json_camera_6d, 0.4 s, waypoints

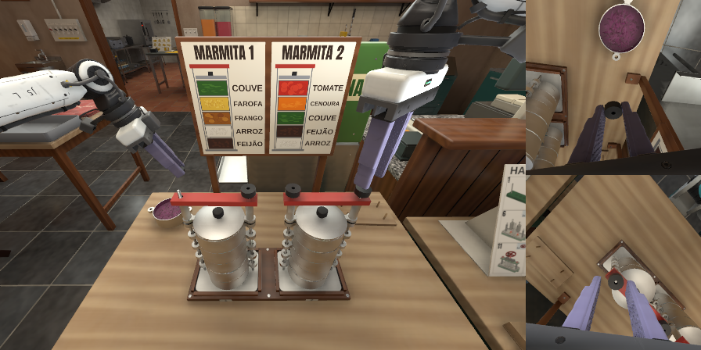R 187 -1 349, 1 80 59, -79 37 -49, 40. L -236 -18 561, 38 64 66, -31 -58 75, 27. Base. Head 0 37. Camera 547, 0 -80 -61
{"right": {"position": [0.187, -0.001, 0.349], "rotation": [0.616, 0.460, -0.639, -0.787, 0.374, -0.490], "gripper": 0.040}, "left": {"position": [-0.236, -0.018, 0.561], "rotation": [-0.868, 0.496, 0.021, -0.314, -0.582, 0.750], "gripper": 0.027}, "base": [0.000, 0.000, 0.000], "head": [-0.002, 0.651]}

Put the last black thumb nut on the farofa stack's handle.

{"right": {"position": [0.186, -0.003, 0.348], "rotation": [0.998, 0.035, -0.047, -0.058, 0.605, -0.794], "gripper": 0.040}, "left": {"position": [-0.200, -0.036, 0.460], "rotation": [-0.881, 0.175, 0.440, 0.268, -0.583, 0.767], "gripper": 0.017}, "base": [0.000, 0.000, 0.000], "head": [-0.002, 0.650]}
